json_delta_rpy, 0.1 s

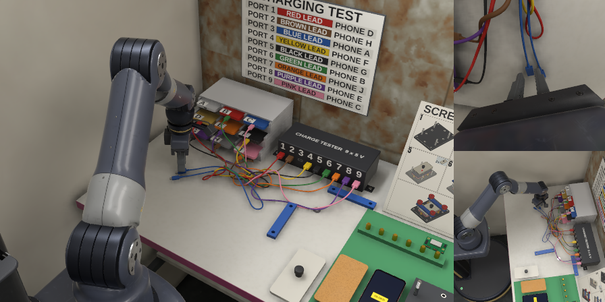R 542 215 33, -3 3 -100, -83 -56 1, 24. Base. Camera -325 -537 980, 65 44 -62, 55 -83 -2

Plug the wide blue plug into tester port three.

{"arm": {"position": {"x": -0.1, "y": -0.6, "z": -2.4}, "rotation": {"roll": 0.0, "pitch": 0.0, "yaw": -1.5}}}
